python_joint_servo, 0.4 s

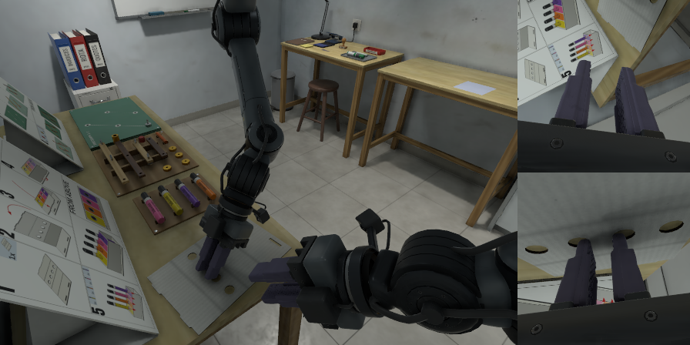R joints -10 34 -71 91 35 -29 34, 240 -130 818, 58 16 -80, -27 96 0, 19. L joints -20 48 -54 117 1 -13 95, 214 50 975, 42 -70 -58, -22 54 -81, 26. Torso joints 659. Base. Camera 348 253 1332, -42 -69 -58, -85 52 -1
right.servo_j([-0.173, 0.587, -1.237, 1.580, 0.613, -0.508, 0.595])
right.gripper.move(0.019)
left.servo_j([-0.341, 0.832, -0.943, 2.045, 0.025, -0.224, 1.666])
left.gripper.move(0.026)
torso.move(0.659)
base.move(0.000, 0.000, 0.000)

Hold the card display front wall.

right.servo_j([-0.180, 0.589, -1.242, 1.582, 0.637, -0.489, 0.583])
right.gripper.move(0.000)
left.servo_j([-0.338, 0.823, -0.947, 2.020, 0.029, -0.180, 1.648])
